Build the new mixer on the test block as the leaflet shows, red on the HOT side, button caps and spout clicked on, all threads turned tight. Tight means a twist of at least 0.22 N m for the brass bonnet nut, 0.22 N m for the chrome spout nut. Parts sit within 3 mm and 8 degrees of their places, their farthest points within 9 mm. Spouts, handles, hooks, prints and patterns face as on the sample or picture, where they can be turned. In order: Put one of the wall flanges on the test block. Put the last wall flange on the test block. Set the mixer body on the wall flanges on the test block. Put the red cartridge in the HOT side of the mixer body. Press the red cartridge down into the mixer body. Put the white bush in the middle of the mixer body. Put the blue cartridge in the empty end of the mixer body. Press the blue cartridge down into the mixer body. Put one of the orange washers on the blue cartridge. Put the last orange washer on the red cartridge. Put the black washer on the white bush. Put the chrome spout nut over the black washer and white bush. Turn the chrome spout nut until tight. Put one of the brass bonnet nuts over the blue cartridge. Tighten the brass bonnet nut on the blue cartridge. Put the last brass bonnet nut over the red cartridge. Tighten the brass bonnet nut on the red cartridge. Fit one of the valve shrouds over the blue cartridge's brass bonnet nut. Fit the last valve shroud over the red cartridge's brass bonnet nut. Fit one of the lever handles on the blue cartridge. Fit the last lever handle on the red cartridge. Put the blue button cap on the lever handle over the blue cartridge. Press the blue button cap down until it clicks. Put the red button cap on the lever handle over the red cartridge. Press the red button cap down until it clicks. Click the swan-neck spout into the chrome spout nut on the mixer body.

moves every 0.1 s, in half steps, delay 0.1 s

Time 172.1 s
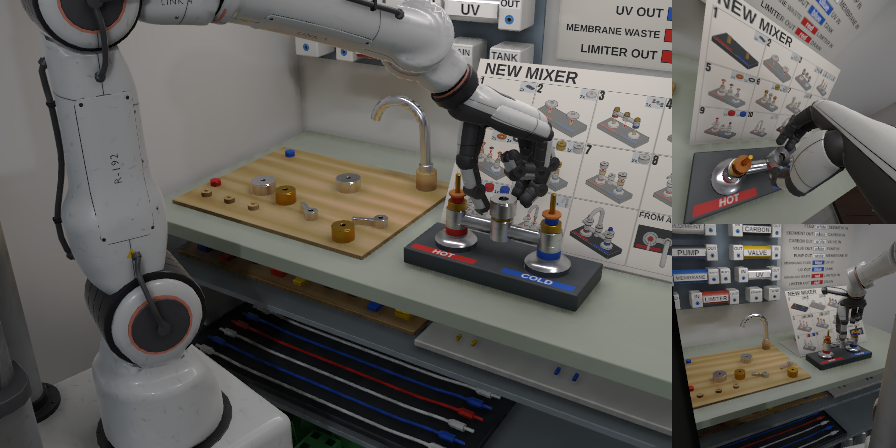C525 R561611507505600501593495538044t521534676i534600678m509599678r486557593l470555584e441523442

R501498497502464499500
R501498497502464499500
R501498497503462501500
R501500497503460501500
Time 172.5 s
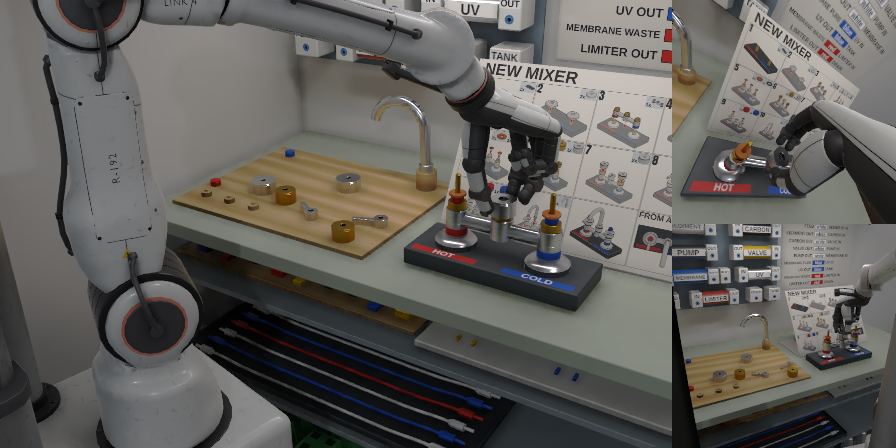C525 R561611507505600503578494562044t521534676i534599678m509599678r486557593l470555584e443523443

R501500497501456502500
R501498497501452502500
R502498499503446501500
R501498497503438501500
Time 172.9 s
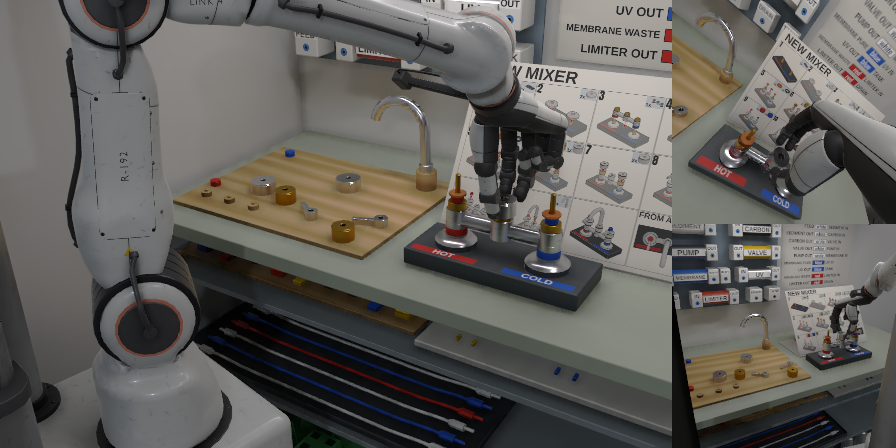C525 R561611507503600505551494586044t521534676i534600678m509599678r486557593l470555584e451523446

R501500497501430502500
R502500499499424503500
R502500499500418504500
R502500499500414504500
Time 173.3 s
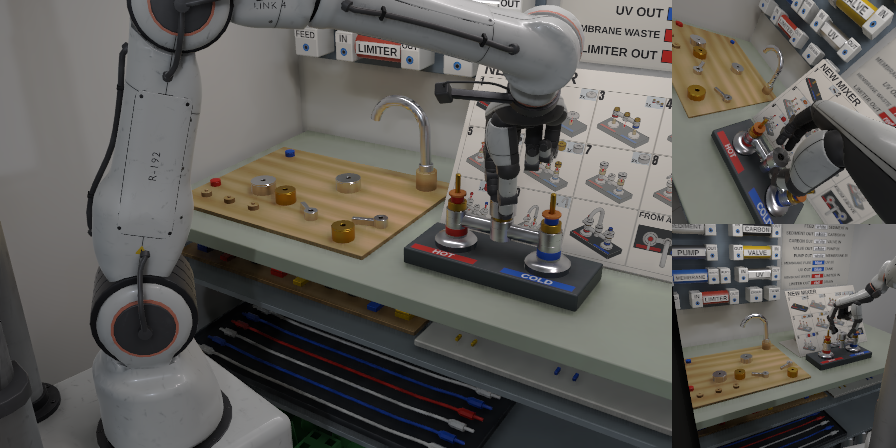C525 R561611507500600506495494600044t521534676i534599678m509599678r486557593l470555584e469527449

R501500497500416504500
R502500499500422504500
R500500500498436505500
R500500500498458505500
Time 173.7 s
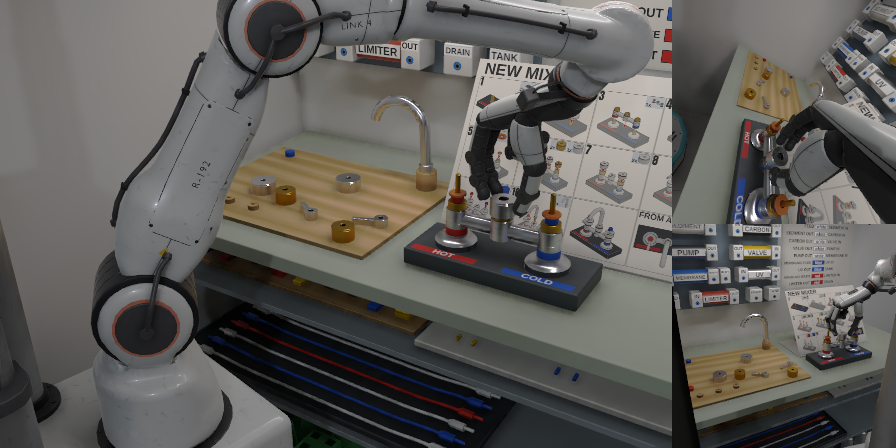C525 R562611507496600506442493581044t521534676i534599678m509599678r486557593l470555585e488536455

R499500498497478504500
R497500499499488503500
R497500499498494501500
R497500499498498501500
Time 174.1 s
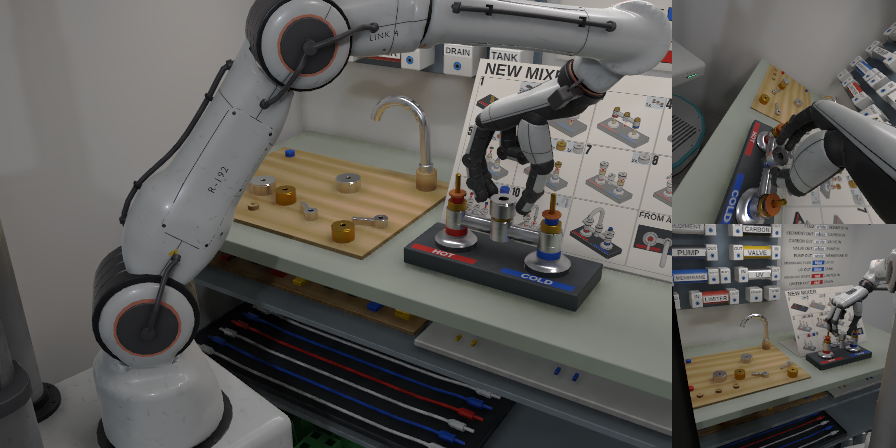C525 R562611507495600505432493573044t521534676i534599678m509599678r486557593l470555585e492539457

R497498499
hold
hold
Rt500503500i500497500m500496500
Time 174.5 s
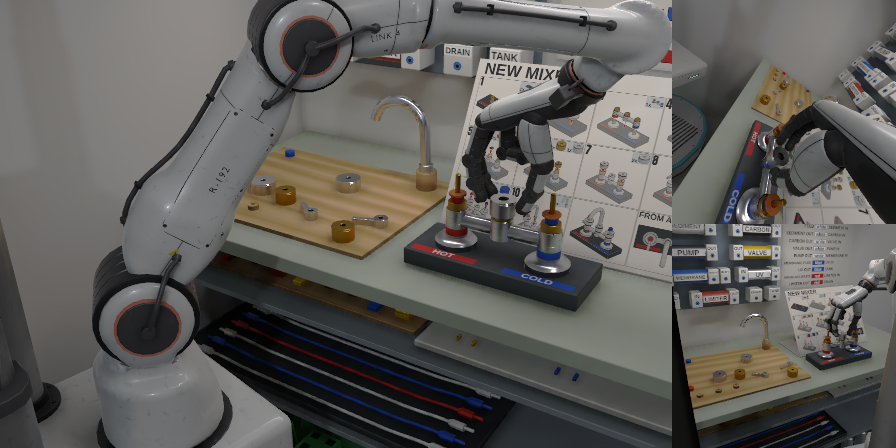C525 R562611507494600504432493573044t521534676i534599678m509599678r486557593l470555585e492539457

R499498498500498500500t500504500i500496500m500495500
Ri500496500m500495500
R497498499500502500500t500503500i500496500m500495500
R497498499500512500500t500503500i500496500m500495500
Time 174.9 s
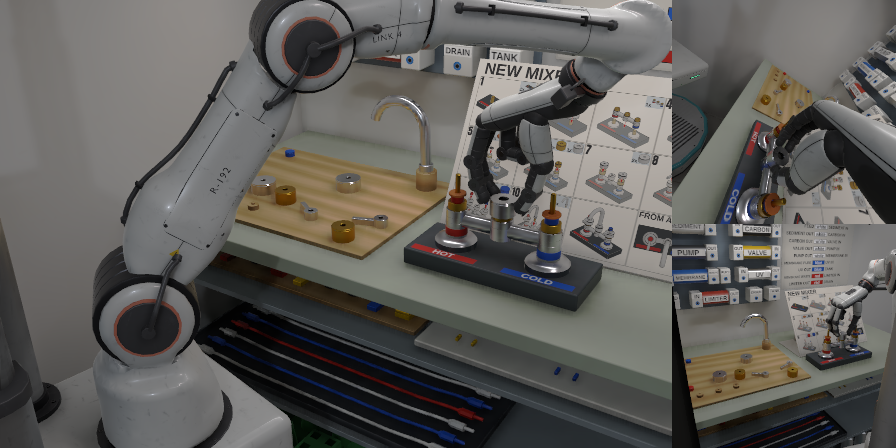C525 R562611507494600504432493573035t521538676i534595678m509594678r486557593l470555585e492539457

R497498499500522500500t500499500i500496500m500499499
R496500497500542500500t501503500i500499500m500498499
R496500497502560499500t502513497i499495498m500493497r500501497l501500497
R496498497501574497500t503523494i499491497m500489496r500500496l501501496
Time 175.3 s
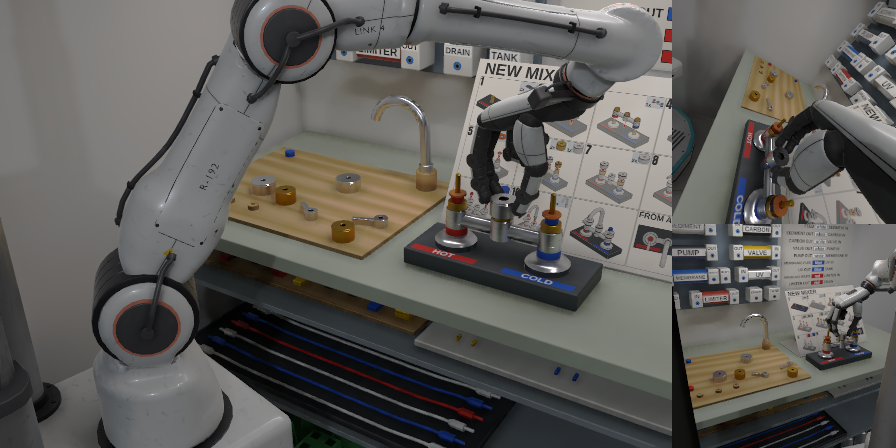C525 R561611507495600505457493590033t521538677i534593678m509592678r486557593l470555584e484534453

R496498497501584497500t503525493i498490497m500488496r500500496
R495496498501588497500i498489497m499488496r500500496l501501496
R495496498501586497500r500500496
R496496500500580496500r500501496l501501497
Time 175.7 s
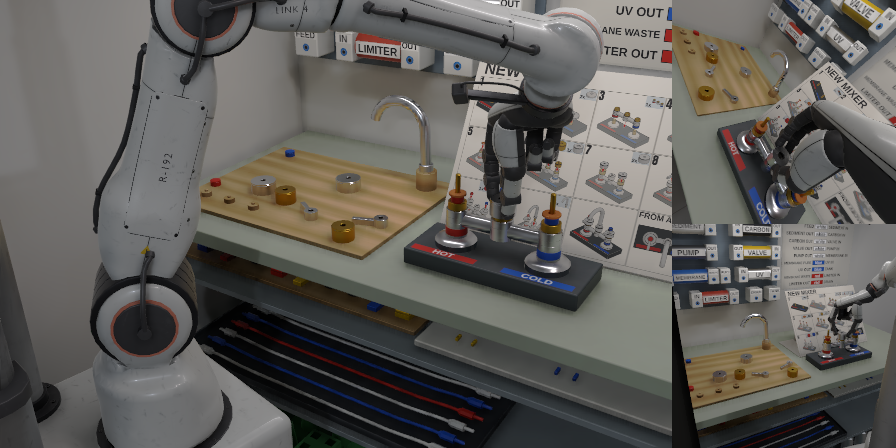C525 R561612507498600506519495598030t521540676i533592677m508591677r486557587l470557579e463525448

R496496500500574496500r500501496l500501497
R496496500500564496500
R496498500500554496500t503524493r500501496l500501497
R496498500498550496500
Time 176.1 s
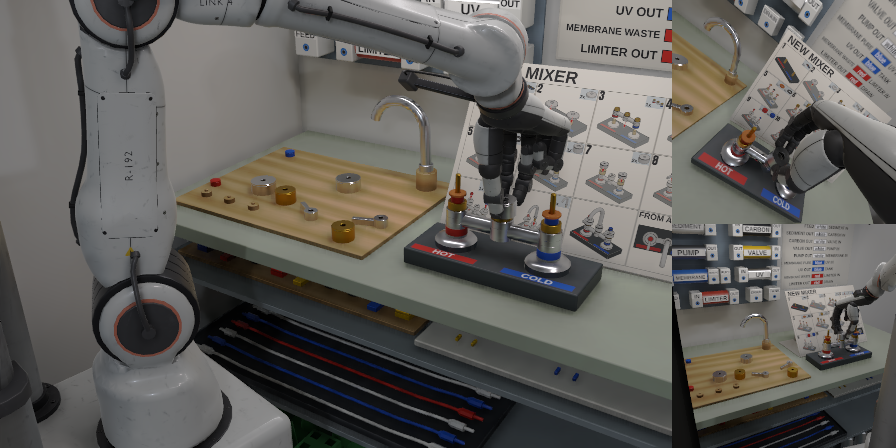C525 R561612507502600505564495577030t521540676i533592677m508591678r486558583l470558575e447523445

R498498501499544498500r499501497l500501497
R498498501499540498500
R498498501499538498500r499502498
R498498501499538498500
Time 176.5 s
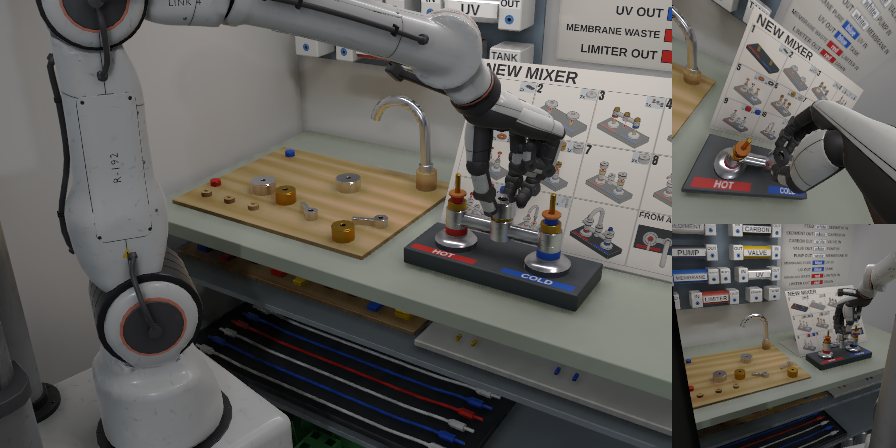C525 R561612507504600504585495553030t521540676i533592677m508591678r486559580l469559573e442523443

R498498501499538498500
R499498503499538498500
R499498503497538499500
R499498503497540499500
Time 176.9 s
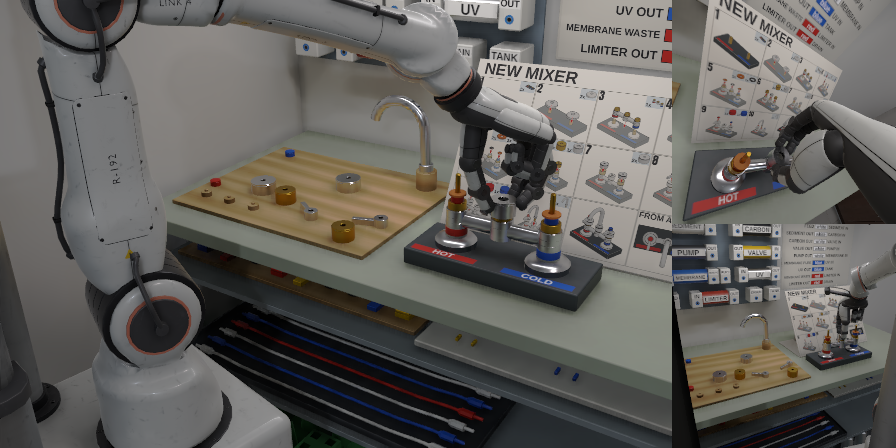C525 R561612507505600502596494526030t520540676i533592677m508591678r486560580l469559572e440523442

R499498503497548499500
R499498503497554499500
R501496502499562498500
R501496502499576498500
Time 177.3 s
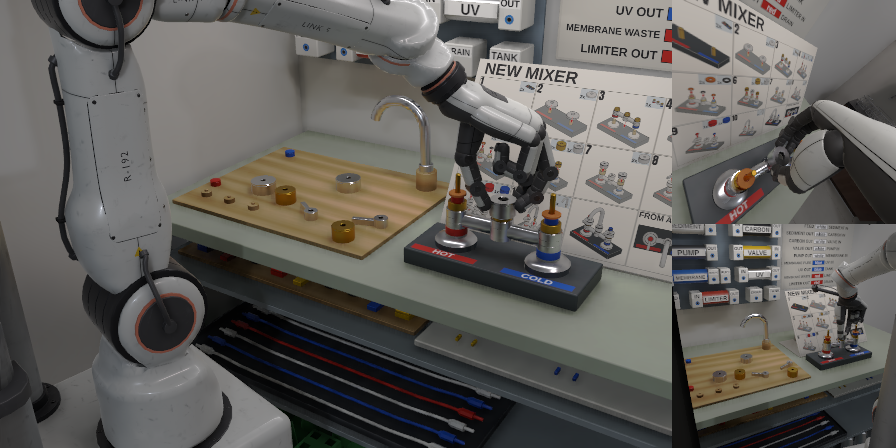C525 R561612507506600499599494486030t521540676i533592677m508591678r486560580l469559572e445523445

R502496504498584501500
R502496504498588501500
R502496504498584501500
R501496502496574502500
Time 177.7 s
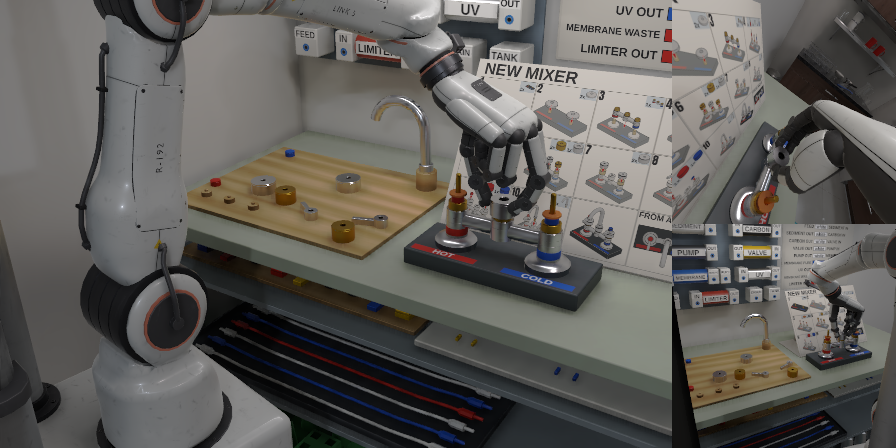C525 R561611507506600496571493430030t521540676i533592677m508591678r486560580l469559572e459526459

R503498501496558502500
R501496502498536501500
R500496500500520500500
R501496497500510500500
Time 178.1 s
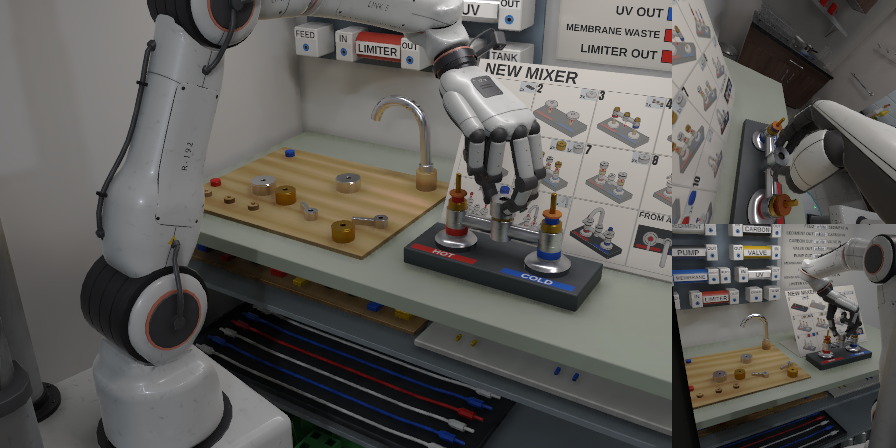C525 R561611507504600493545492411030t520540676i533592677m508591678r486560580l469559572e467529467

R501496497498506501500
hold
R500496500
hold
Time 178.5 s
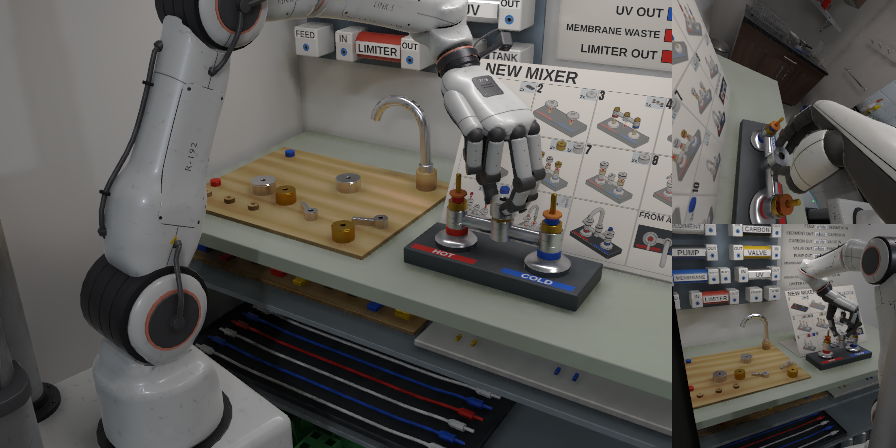C525 R561611507503600492543492410030t520540676i533592677m508591678r486560580l469559572e468530469

hold
Rt502512497i499495499m500494498
Rt500501500i500500501m500499500
Rt500499500i500501500m500501500
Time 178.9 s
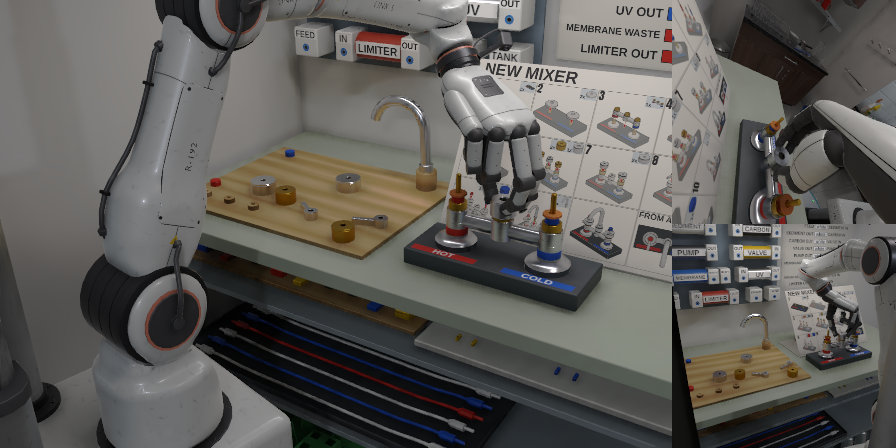C525 R562611507503600492543492410031t520539676i533593678m508591678r486560580l469559572e468530469

R499498498502498499500t500499500i500501500m500502500
R499498498502490499500t500498499i500502499m500502499
R499498498500478500500t500498500i500503500m500502500
R496498497500458500500t501495500i500505500m500506500r500500504l500500503
